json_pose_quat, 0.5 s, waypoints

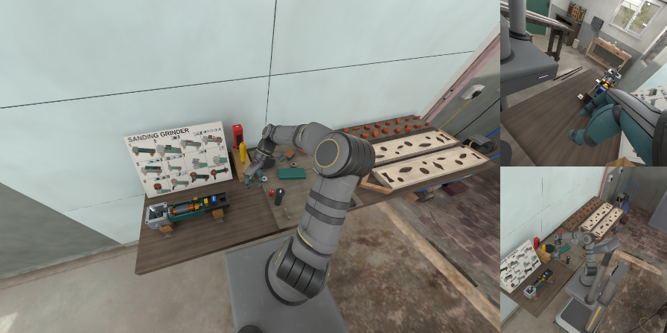R 374 20 112, -32 -5 -95, -17 98 0, 17, tips 13 19 104, 13 60 105, 5 36 63. Base. Camera 14 138 676, 63 -17 -76, -27 -96 0
{"arm": {"position": [0.374, 0.020, 0.112], "rotation": [0.163, 0.086, -0.983, 0.014], "gripper": 0.017, "thumb": [0.013, 0.019, 0.104], "index": [0.013, 0.060, 0.105], "middle": [0.005, 0.036, 0.063]}, "base": [0.000, 0.000, 0.000]}

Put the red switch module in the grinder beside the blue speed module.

{"arm": {"position": [0.374, -0.053, 0.103], "rotation": [0.219, -0.220, -0.949, -0.050], "thumb": [0.013, 0.019, 0.105], "middle": [0.005, 0.036, 0.062]}}
